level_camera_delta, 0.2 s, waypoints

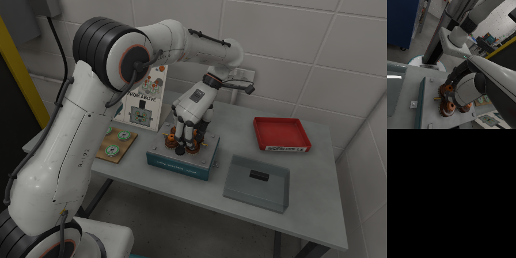R 22 576 555, -5 100 -4, -71 -6 -70, 16, tips 22 45 175, 35 82 178, 8 82 177, -14 57 87, -30 57 78. Base. Camera 699, 3 68 73, 100 -4 0

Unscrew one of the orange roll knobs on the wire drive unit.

R500500500499448499485t502520494i497489496m500490495r500501496l500501497 B500500500
